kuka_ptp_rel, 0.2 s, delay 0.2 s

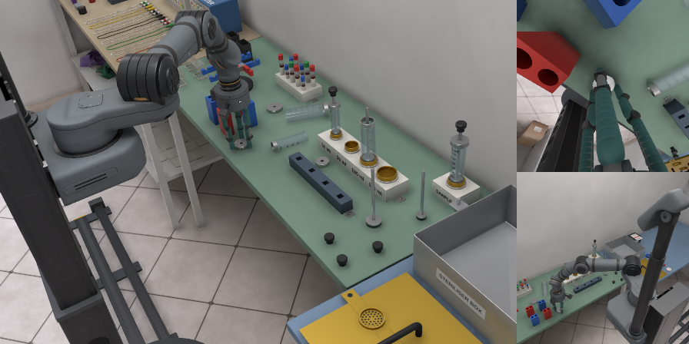R joints 19 -67 88 54 -12 45 -53, 518 287 19, 0 0 -100, 100 -1 0, 46. Torso joints 923. Base. Camera -49 -1159 1069, 31 73 -60, 87 -47 -13

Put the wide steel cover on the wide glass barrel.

PTP_REL {A1 1.45, A2 -1.28, A3 -2.33, A4 1.79, A5 -0.15, A6 0.57, A7 -0.33}
GRIP(34.9)
